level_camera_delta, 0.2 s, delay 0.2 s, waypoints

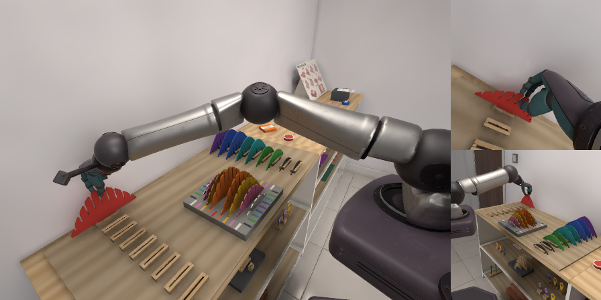R -394 395 517, -19 97 15, -77 -24 59, 14, tips 15 33 124, 24 61 125, 6 61 125, -10 40 66, -22 39 59. Base. Camera 524, -2 48 88, 100 5 0

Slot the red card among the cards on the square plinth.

R500500502500500500491t500504500i500495500m500495500r500500499l500500500 B499500500
